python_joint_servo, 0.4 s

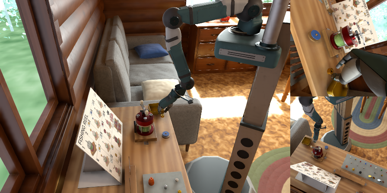R joints -31 90 111 -64 -32, 379 188 62, 29 -19 -94, 56 83 0, 10, tips 15 29 124, 15 66 125, 7 44 67. Torso joints 961. Base. Camera -72 1126 839, 44 -72 -54, -86 -51 -1
arm.servo_j([-0.545, 1.578, 1.945, -1.111, -0.553])
arm.gripper.move(0.010)
arm.move_thumb(0.015, 0.029, 0.124)
arm.move_index(0.015, 0.066, 0.125)
arm.move_middle(0.007, 0.044, 0.067)
torso.move(0.961)
base.move(0.000, 0.000, 0.000)

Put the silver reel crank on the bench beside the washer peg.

arm.servo_j([-0.553, 1.270, 2.225, -1.081, -0.524])
arm.gripper.move(0.019)
arm.move_thumb(0.015, 0.024, 0.124)
arm.move_index(0.015, 0.069, 0.125)
arm.move_middle(0.007, 0.044, 0.072)
